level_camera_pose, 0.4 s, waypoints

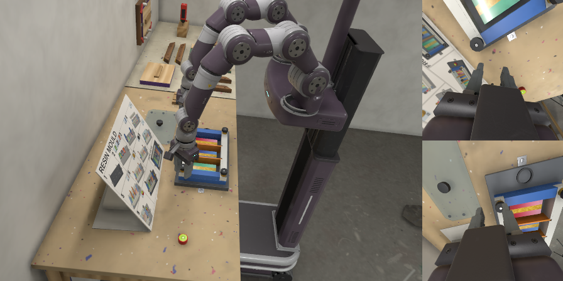R -20 806 1164, 0 100 0, 100 0 -8, 40. L -14 807 829, 0 100 1, 73 0 -68, 39. Base. Camera 922, 7 62 78, 99 -11 0
R495701541500600500600500492040 L497702457500600501573500432039 B500500500

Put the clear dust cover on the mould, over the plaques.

R482701548500600500585500552054 L499707431500600500590500457054 B500501500
